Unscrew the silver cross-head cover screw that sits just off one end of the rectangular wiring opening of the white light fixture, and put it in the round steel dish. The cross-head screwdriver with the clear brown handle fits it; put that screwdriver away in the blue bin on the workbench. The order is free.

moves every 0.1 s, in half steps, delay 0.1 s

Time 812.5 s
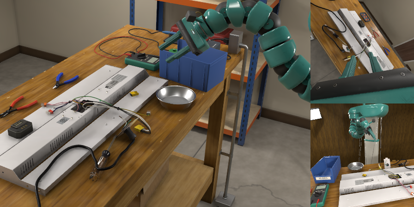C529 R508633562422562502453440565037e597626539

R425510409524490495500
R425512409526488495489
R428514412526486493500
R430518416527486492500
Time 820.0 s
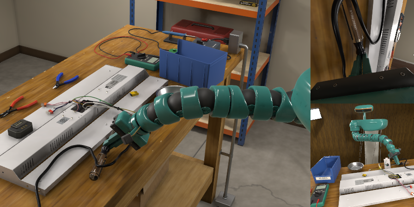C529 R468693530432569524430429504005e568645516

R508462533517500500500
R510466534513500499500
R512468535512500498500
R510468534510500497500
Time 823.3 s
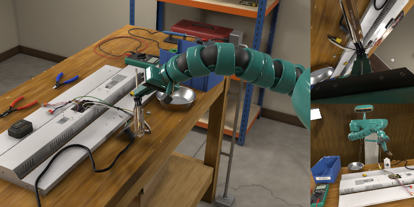C529 R492660552436566539424453454005e586631532

R536484538530464473500
R534488539529464475500
R532490539529464475500
R529492540529464475500
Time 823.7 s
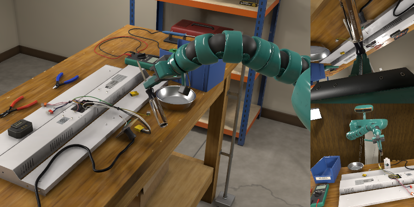C529 R499657560438570537434480428005e591626540

R527494541529464475500
R523496539529464475500
R522498541527462476500
R520500541527462476500
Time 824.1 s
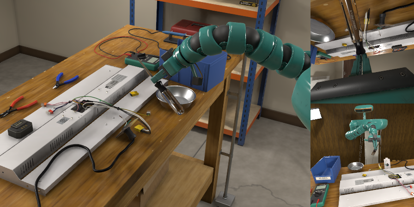C529 R504656569442573536455508411005e595624547

R519504544527462476500
R517508544527462476500
R516512545527460476500
R513516548527460476500
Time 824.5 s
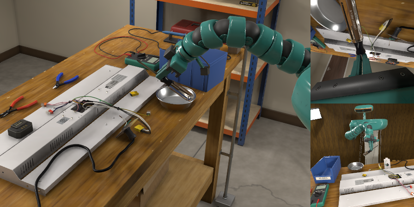C529 R508657578444576534484531406005e597623553

R511524554527460476500
R504538555523464479500
R495554561519472484500
R488568556513482490500
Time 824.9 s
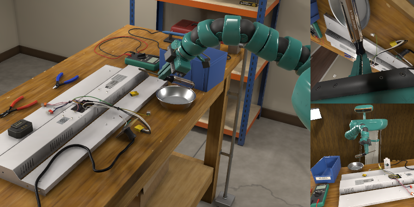C529 R509664591448579533516547413005e597623560

R483570543506492496500
R484558524
R488536513
R494518504
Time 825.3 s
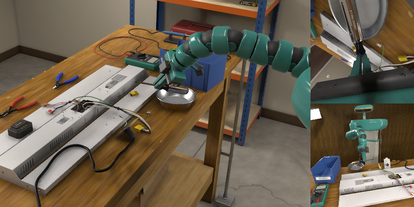C529 R506678599449579533522549416005e593628564

hold
hold
hold
hold
R501506498499498497500
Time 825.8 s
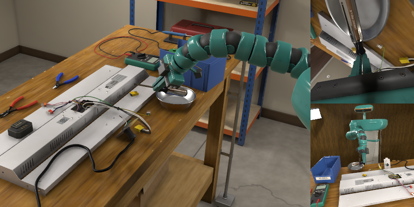C529 R505680600448579533522549416005e592629564

R499514497497498497500e489524506
R496520499498498495500e485532505
R497522497498498495500e488526502
R498520499498498495500e490520503
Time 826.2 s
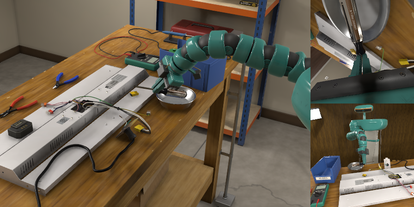C529 R505682600450581531524547415005e591633565

R501514498498498495500e488520502
R501508498e489518500
R501510498499500497517
hold
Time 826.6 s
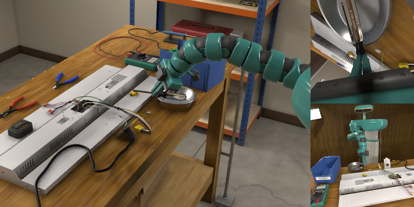C529 R504686600452583529527545415005e588637565

Re497510501
hold
hold
hold
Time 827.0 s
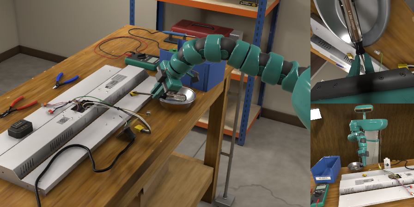C529 R504687600453583528527545415022e588639565

R501498498
hold
hold
R509482493
R522468489501496498500
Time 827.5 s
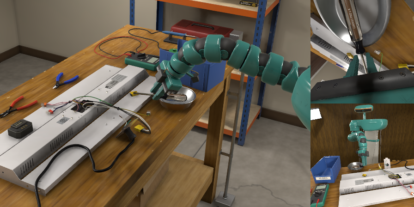C529 R504687600453583529527545415022e588639565

R546462488505486493500
R569466489509476489500
R587480494513468484500
R591496498516464483500e548552500
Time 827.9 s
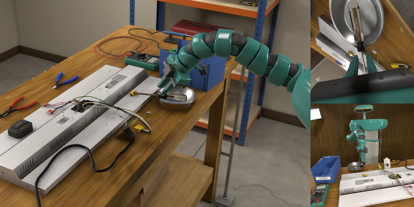C529 R513680598454584528536547419022e595639566

R592508501516462481500e543558489
R592520501515464478500e539554477
R584524506516466481500e527548470
R567530505513470484500e506552459
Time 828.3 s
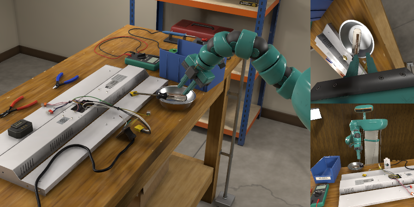C529 R532680598457586526561549438022e605649564

R545530507507480488500e494542467
R523526503503490493500e490528481
hold
hold
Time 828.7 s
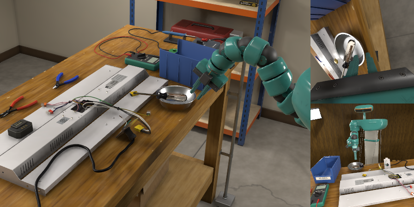C529 R542686599460588525573547451022e606658557

R501498498
R501500498
hold
R496508500
R489524506e487522501
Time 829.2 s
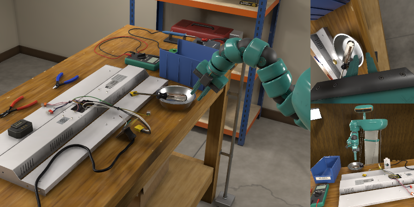C529 R542687600460588525574547451022e606658557

R484534507e477532497
R484532507e481530499
R490526504
R494522504501500498500
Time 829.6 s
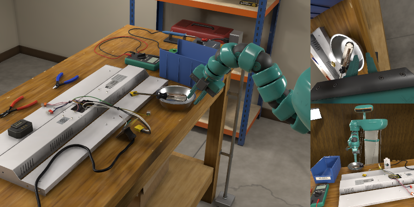C529 R539692601460588525574547451022e602663557

R496514500
hold
hold
R501498498502500501478
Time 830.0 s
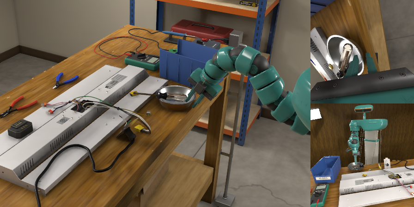C529 R538696602461589525574547452022e602665558

hold
R499500497500500500500
hold
R501498498
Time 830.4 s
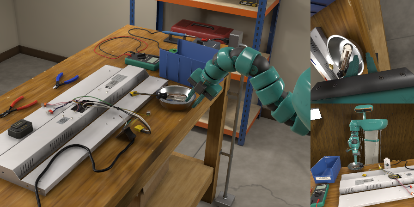C529 R538696602461588526574547452018e602665557

hold
R501498498
R501492498
R498484499
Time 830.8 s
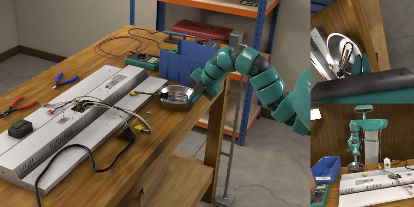C529 R538696602460588526574547452004e602665557

R496472500
R493464501501500503500
R488462508502500505500
R483466510504500506500
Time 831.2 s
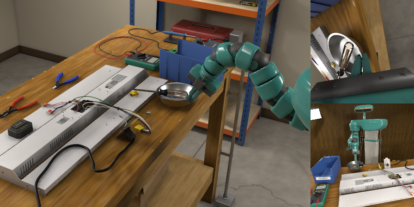C529 R537691603461589525574546452004e602661560

R481474510504500506500e505476524
R484482507e511478522
R492488503
R498492499
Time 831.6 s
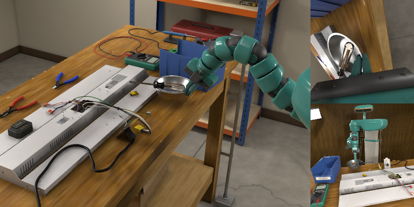C529 R534686605459587527573549452004e602656565

R501498498501500503500
hold
hold
R491498507
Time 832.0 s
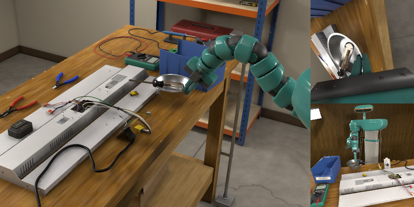C529 R533686605458587527572550453004e603656565

R481500516
R471500525501500503500
R461500532503502503500
R455496536504502506500
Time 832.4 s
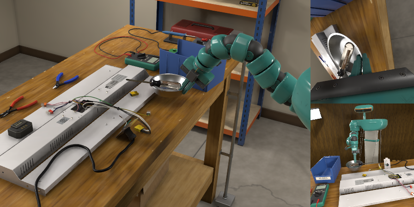C529 R530687608458587527573550452004e601654569

R456502534
R455500536
R456500534503502503500
R464500526e465470501
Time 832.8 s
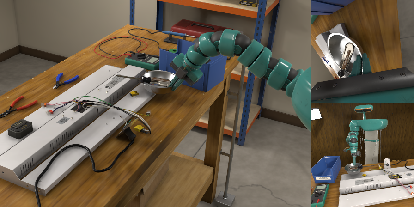C529 R520688617457586528571551452004e597644576

R472502517502500505500
R481510510e478502495
R491508505e486508497
R494506500
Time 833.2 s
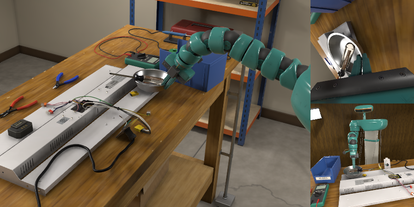C529 R514689621456585529570552452004e591639576

R498508499502502501516
hold
hold
hold
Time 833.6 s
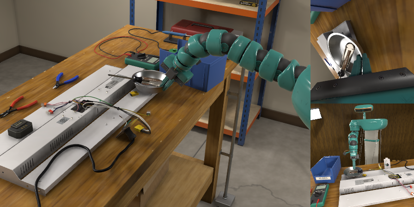C529 R513691622456585530570553452006e590640575

hold
hold
hold
hold
R502500501
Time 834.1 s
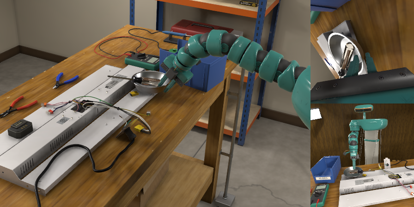C529 R513691621456585530570553452020e590641575

hold
hold
hold
R507490494
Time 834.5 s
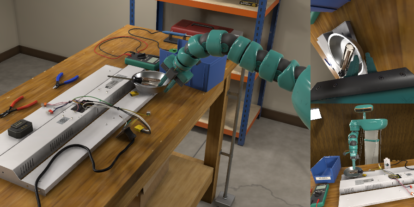C529 R513691622456585530570553452020e590640575

R511478489500498500509
R517462479504494500500
R521448465509490499500
R517444453515484500521e528504483
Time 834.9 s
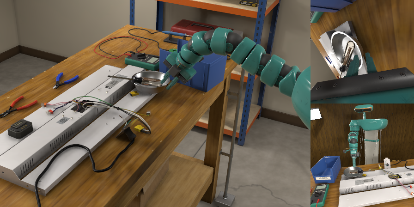C529 R516685619455584531571554455021e592643575

R504454431526470500500
R497462410538458498509
R485468393544452498500e507550403
R480476389548452498508e490562380
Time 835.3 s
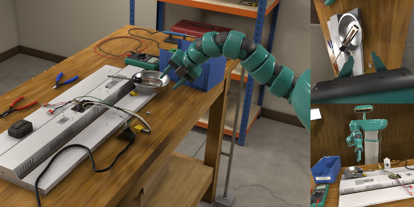C529 R516676604448577536578560485050e597648566

R477482387551456497500e483562361
R474486388552458495508e482554357
R472490387555460492500e484550353
R470494387558462491509e483550355
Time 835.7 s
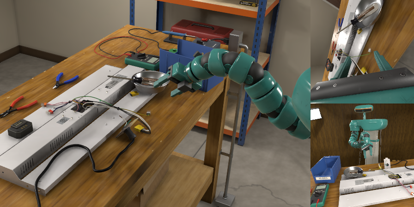C529 R512672581437565543577555531066e595660539

R468502386558464491500e485554360
R465504389560466490500e487558372
R460512391562468491500e489564388
R454516400560472490500e495560412
